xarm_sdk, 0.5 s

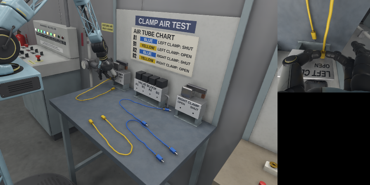R 730 143 74, 36 2 -93, -7 100 -1, 9, tips 0 -19 157, 30 95 176, 0 13 160, -30 95 176. Camera -48 -886 577, 66 62 -43, 70 -71 5
arm.set_servo_cartesian([730.4, 142.7, 74.2, -179.5, 21.1, -175.6])
arm.set_gripper_position(51)
arm.move_thumb(0.0, -19.2, 156.7)
arm.move_index(30.3, 94.9, 176.0)
arm.move_middle(0.0, 13.2, 159.8)
arm.move_ring(-30.3, 94.6, 175.9)

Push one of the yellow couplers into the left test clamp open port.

arm.set_servo_cartesian([738.1, 144.1, 74.0, -179.6, 21.2, -175.5])
arm.set_gripper_position(0)
arm.move_thumb(0.0, -2.5, 147.0)
arm.move_index(30.3, 95.0, 175.9)
arm.move_middle(0.0, -12.9, 142.0)
arm.move_ring(-30.3, 94.8, 175.8)
